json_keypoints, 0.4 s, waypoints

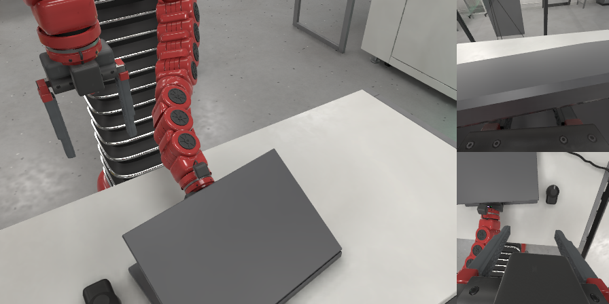R 685 -265 1074, 0 0 -100, 0 -100 0, 80. L 785 -99 792, 91 2 -42, 2 -100 0, 44. Camera 1167 -332 1439, -65 38 -66, 51 86 -1
{"right": {"points": [685.0, -265.6, 1194.4, 684.7, -215.4, 1074.5, 684.7, -315.4, 1074.3]}, "left": {"points": [676.5, -100.9, 843.2, 785.7, -131.1, 792.2, 784.5, -66.7, 792.3]}}

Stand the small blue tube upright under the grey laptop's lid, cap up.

{"right": {"points": [684.3, -265.7, 1194.7, 684.2, -215.4, 1074.8, 684.2, -315.4, 1074.6]}, "left": {"points": [649.7, -101.4, 847.7, 758.9, -140.0, 796.5, 757.5, -58.8, 796.7]}}
